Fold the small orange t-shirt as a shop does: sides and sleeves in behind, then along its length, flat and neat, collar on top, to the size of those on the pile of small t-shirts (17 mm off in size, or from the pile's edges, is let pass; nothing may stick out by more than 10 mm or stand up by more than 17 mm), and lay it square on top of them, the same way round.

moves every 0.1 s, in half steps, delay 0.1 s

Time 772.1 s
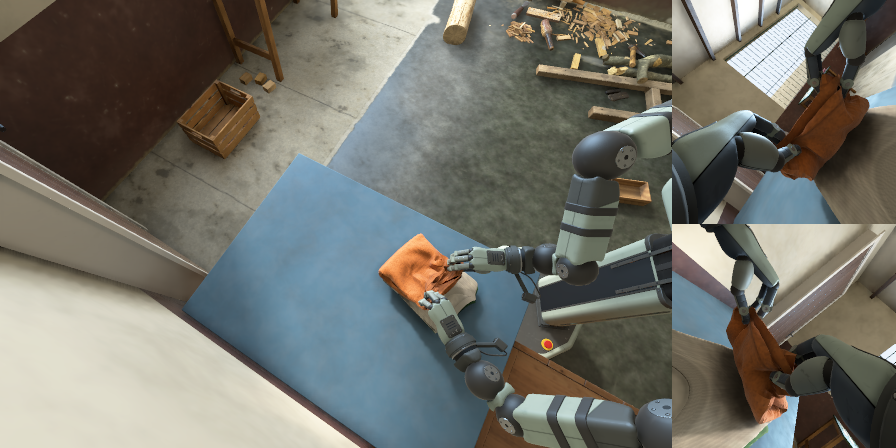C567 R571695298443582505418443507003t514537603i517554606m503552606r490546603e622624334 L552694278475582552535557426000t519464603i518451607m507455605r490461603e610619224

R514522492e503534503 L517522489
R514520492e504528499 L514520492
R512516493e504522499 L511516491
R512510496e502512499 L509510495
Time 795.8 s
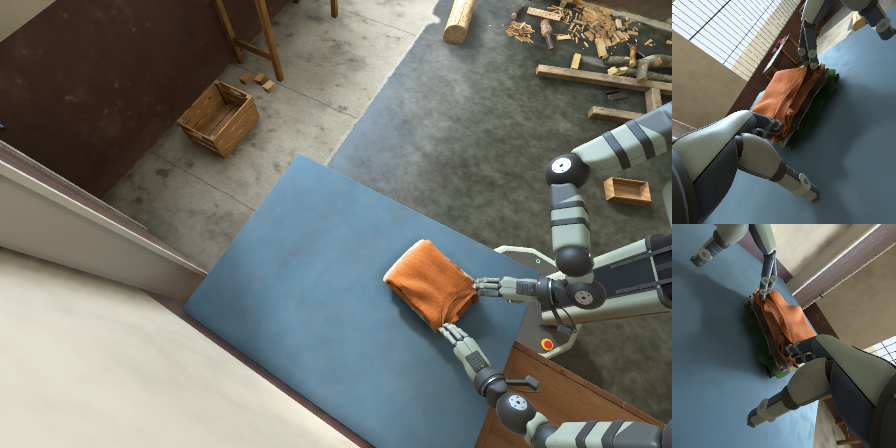C567 R598713284477597505405477522081t513489603i518589604m503593605r489590602e638669352 L571713253490597520542522412080t512511603i518410604m504408605r489408602e612613221

Rm501491501 Lm498504500r501502500
Li500498499m498504500
hold
Rm501491501
hold
Ri499504498m501491502
Li500496498m498503501
hold
Rm500490502
Li500495498
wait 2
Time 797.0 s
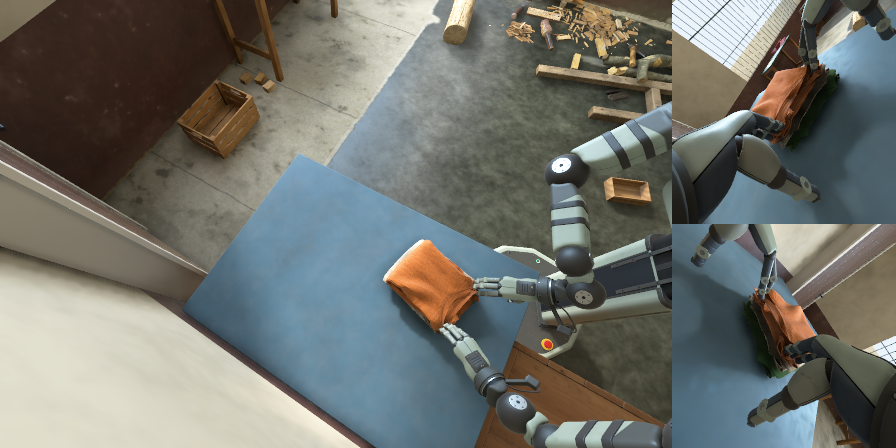C567 R598713284477597505405477522081t513489603i518588604m503591605r489590602e638669352 L571713254490597520542522412080t512511603i518411604m503410605r490410602e612613221

Ri499505498m501490501
Li500498499
hold
Li500499499
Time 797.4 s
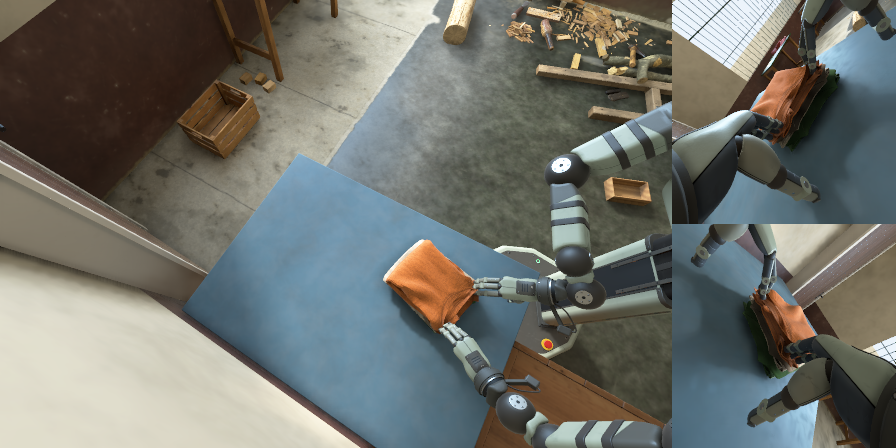C567 R598713284477597505405477522081t513489603i518591604m503590605r489590602e638669352 L571713254490597520542522412080t512511603i518410604m503410605r489410602e612613221

Rm501489501 Lr501499499
Li500499499
Ri499502499
Lm499503500
Ri499502499
Ri499502499
hold
Lr501499500
Li501496498
Rm500491502
hold
Lm498502500
hold
Rm501491501 Li500497498
Li500497498
Li500496498
Li500496498r501499500
Li500495498
Ri499504498 Li500495498
Rm501492501 Li500496498m498503501
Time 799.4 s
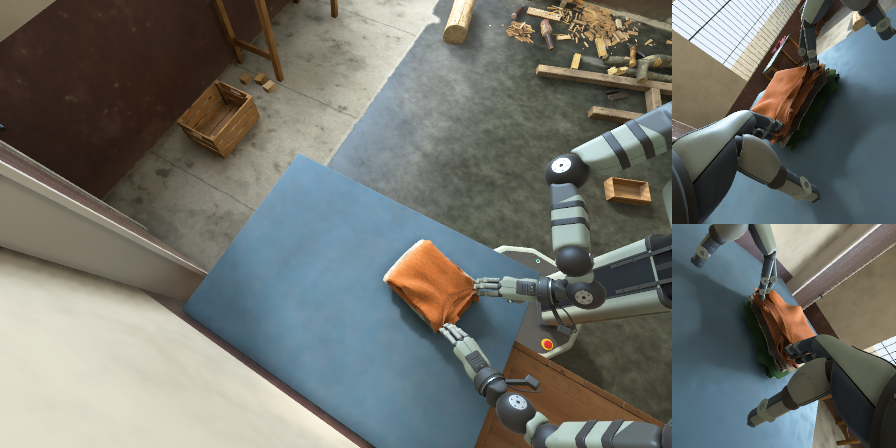C567 R598713284477597505405477522081t513489603i518589604m503589605r489590602e638669352 L571713253490597520542522412080t512511603i518410604m504410605r489410602e612613221

Li500498498
Li500501500
Li500502501
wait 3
Li500501500
Rm501493501
Lm498502500
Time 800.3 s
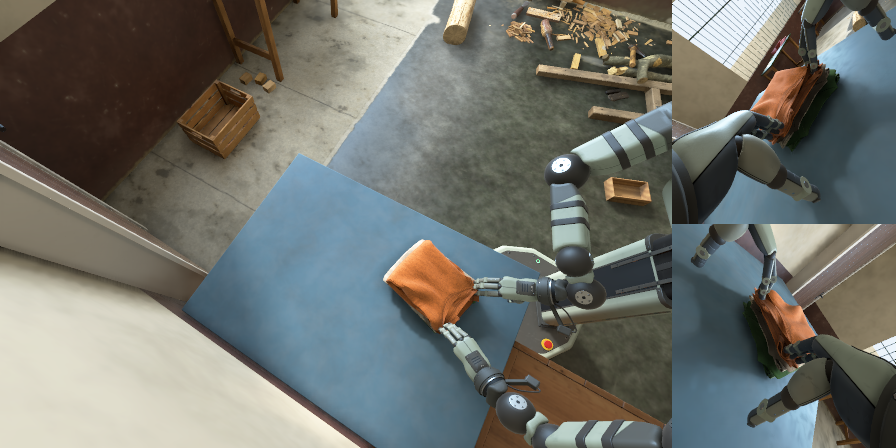C567 R598713284477597505405477522081t513489603i518589604m503589605r489590602e638669352 L571713254490597520542522412080t512511603i518411604m503411605r490410602e612613221

hold
Ri500504498
Lr501500500
hold
Ri499504497
hold
Ri499505497
Ri499505497 Li500501500
Ri499505497
Ri499506497 Li500502500
Ri499506497m500493501 Li500503501
Li500504501
Ri499506497 Li500505502m498501501
Ri499506497 Li500506502
Li500506502
Ri499506497 Li500506501
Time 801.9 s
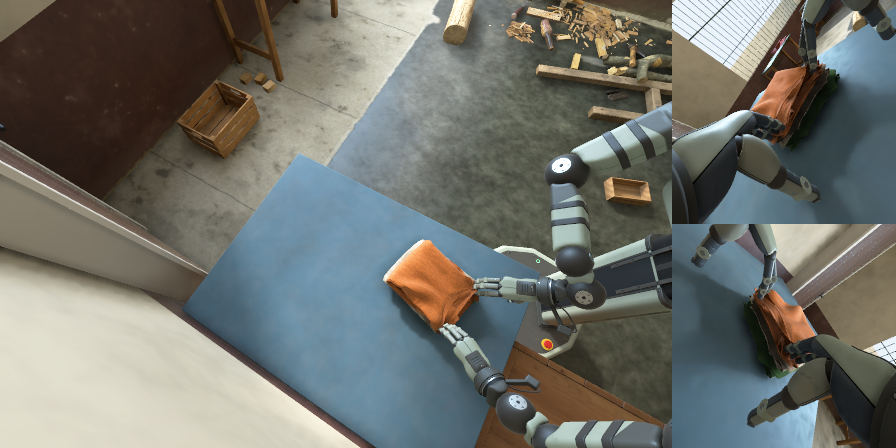C567 R598713284477597505405477522081t513489603i518590604m503590605r489590602e638669352 L571713253490597520542522412080t512511603i518415605m503410606r490410602e612613221

hold
L501500502500500500500m498501500
hold
Lm498501499
hold
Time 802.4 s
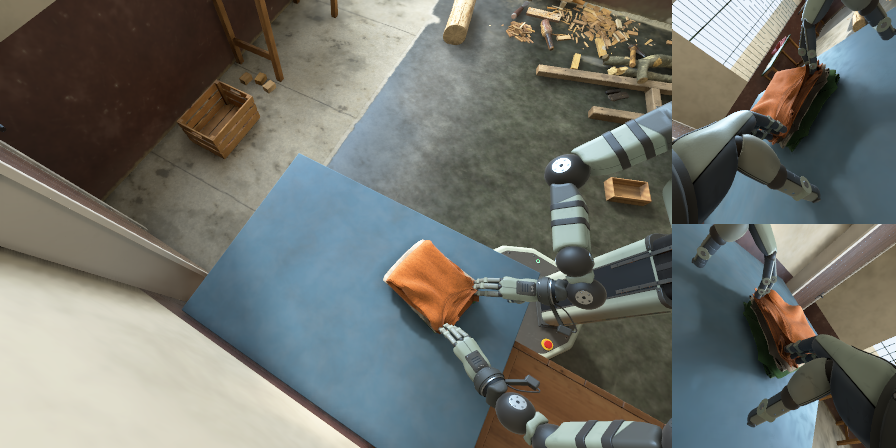C567 R598713284477597505405477522081t513489603i518591604m503590605r489590602e638669352 L571713254490597521542523412080t512511603i518420606m503411605r490410602e612613221

Rm501492501 Li500503500
Li500503501
hold
Li500503501
Lr500500499
hold
hold
Li500502500
Lr501499500
Li499501500
hold
hold
Ri500506497 Lm498501501r501500501
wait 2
Rm501491501 Lr502500500
Ri499505497 Li500502500m499501500
Ri499505497
Ri499505497
Ri499505497
Ri499505497 Li500502501
Ri499505497 Li500503501r501500499
Ri499505497m500492502
Ri499505497
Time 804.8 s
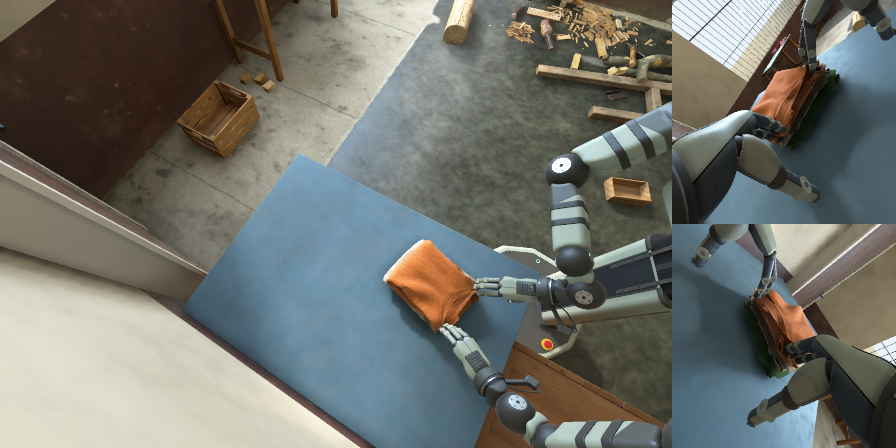C567 R598713284477597505405477522081t513489603i518591604m504590605r489590602e638669352 L571713254490597521542523412080t512511603i517420606m503410606r490410602e612613221

Ri499505497 Li500502500r501500500
Ri499505497
Ri499505497 Li500501500
Ri499505497m501491501
Ri499505497
Ri499505497
Ri499505497 Lm498500499
Ri499505497
Ri499505497
Ri499505497
Ri499505497
Ri499505497 Lm498501500r500501501
Ri499505497
Ri499505497
Ri499505497 Lm498501501
Ri499505497
Ri499505497
Ri499505497 Lm499500500r501500500
Ri499505497
Ri499505497 Lr501500499
Ri499505497
Ri499505497
Ri499505497
Ri499505497
Ri499505497 Lr502500500
Ri499505497
Ri499505497 Lm499501500
Ri499505497
Ri499505497
Ri499505497
Ri499505497 Lr501500501
Ri499505497
Ri499505497
R503502497i499505497 L506498501
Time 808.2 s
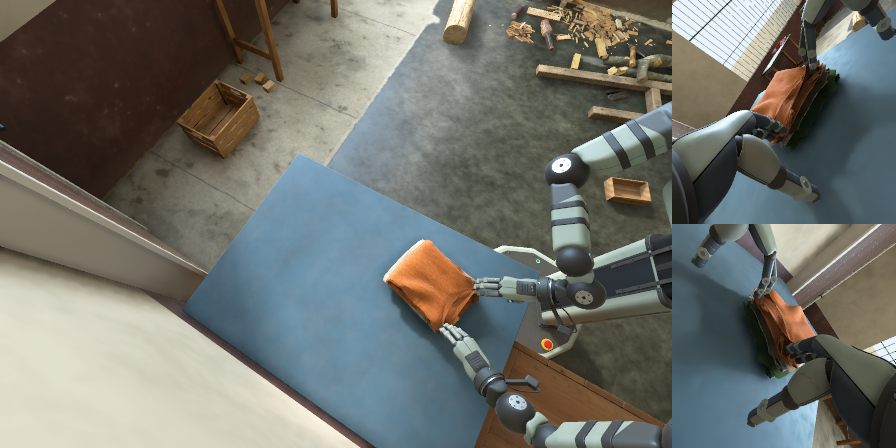C567 R598713284477597505405477522081t513489603i518591604m503590605r489590602e638669352 L571713254490597521542523412080t512511603i517420606m504410605r490410603e612613221

R507500492i499505497m500492501 L510496500
R507498487i499505497 L513496497
R507498484i499505497 L516494497r500500499
R507496484 L516494497
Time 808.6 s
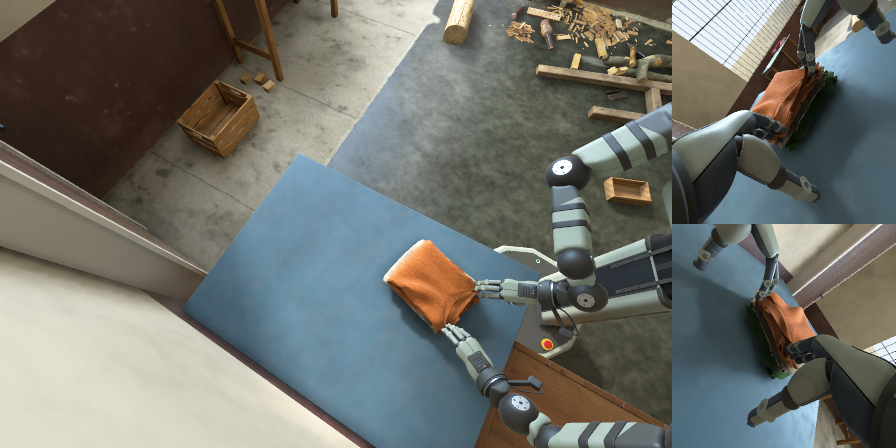C567 R599712282477597505405477522081t513489603i517591603m503589605r489590602e638669350 L573713253490597520542523412080t512511603i517421606m504410605r490410603e612612221

R509496485m501494501 L516494497i500499500
R510498487i500504497 L513496497i500492499
R508498488i500504498m502497501 L513496497i500491498
R507498489m502498501 L515498496i500493498
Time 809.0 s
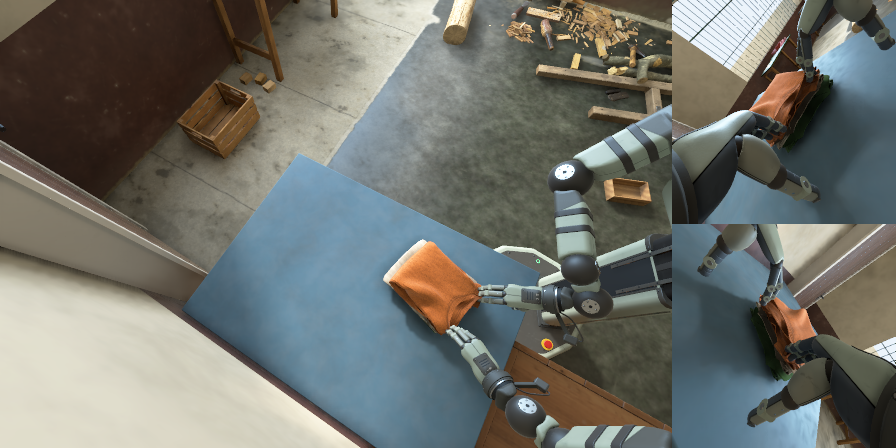C567 R600712279478597505405477522081t513489603i517591603m503586606r489590602e639669347 L575712252490597520542523412080t512511603i517416606m503410605r489410602e613611220

R507498489i500503498m501499500 L515498496
R508498491i500503498m501499500 L513498497
R505498493i500503498m501500500 L510498500
Ri500503498m501501500
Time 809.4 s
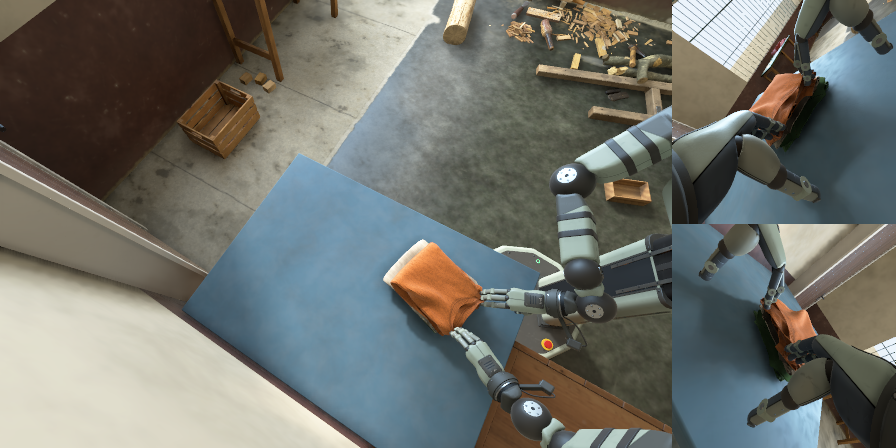C567 R601712277478597505405477522081t513489603i518591603m504586606r489590602e639669345 L578712251490597520542523412080t512511603i517414605m503410605r489410602e613610219

R503498500i500503498m501502500
Ri500503498 Lm500501500
Ri500503498m500502499 Lr501500501
Rm500502499 L503498500m501500500
Rm500502499
hold
Rm500502500
Ri499503498 Lr500501500
Ri499502498
Ri500501499
Ri500501499 Lr500500499
Ri500501499
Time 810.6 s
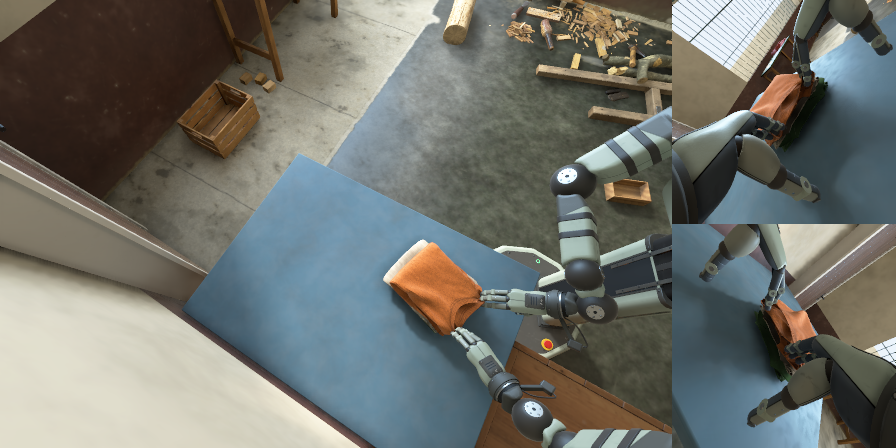C567 R601712276478597505405477522081t513489603i518590604m503591605r489590602e639669344 L578712251490597520542523412080t512511603i517413605m504411605r490410603e613610219

Ri500501499m500500499 Lr499500499
Ri500501500m500499500
Ri500501500
Lr500500501
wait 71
R501498504 L501498504
R498498507 L499496506
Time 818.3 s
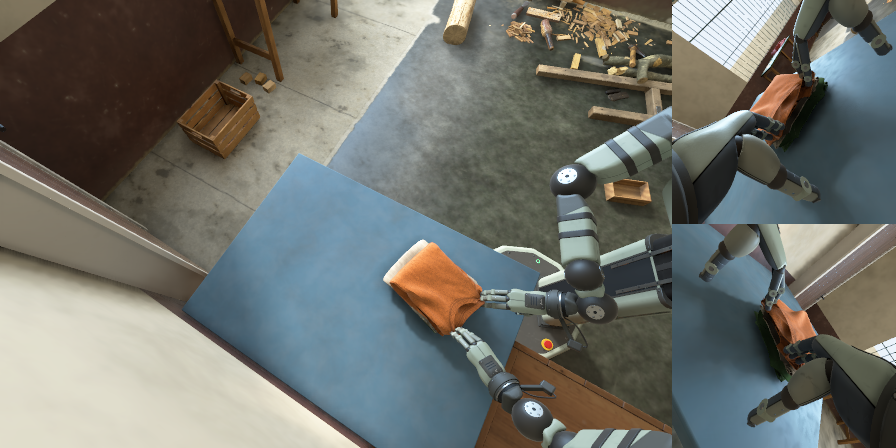C567 R601712276478597505405477522081t513489603i518588604m503590605r489590602e639669344 L578712251490597520542522412080t512511603i517413605m504411605r489410602e613610219

R496496511 L498496507
R496496511 L496494508
R496496511 L496494508
R496494508 L498492507
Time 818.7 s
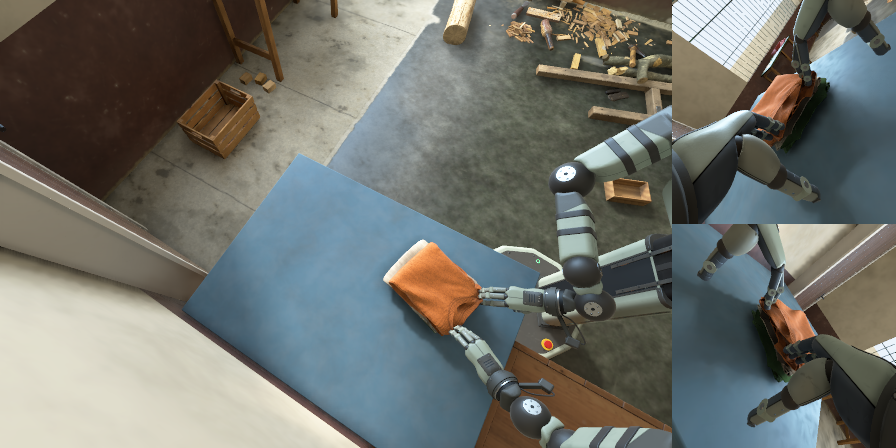C567 R600711278478597505405477522081t513489603i518588604m503590605r489590602e639669346 L577711252490597520542522412080t512511603i517413605m504411605r489410602e613609220

R499490506 L499490506
R500488503 L499488506
R500486503 L501484504
R500484503 L504482505
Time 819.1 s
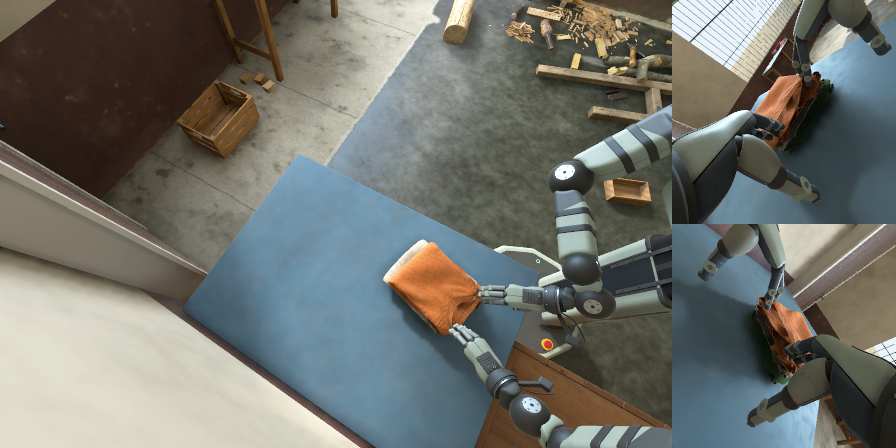C567 R599710279478597505405477522081t513489603i518588604m503590605r489590602e639669347 L576710253490597520542523412080t512511603i517413605m504411605r489410602e613608220

R500484503 L504482505
R503486503 L503486503
hold
R501496502
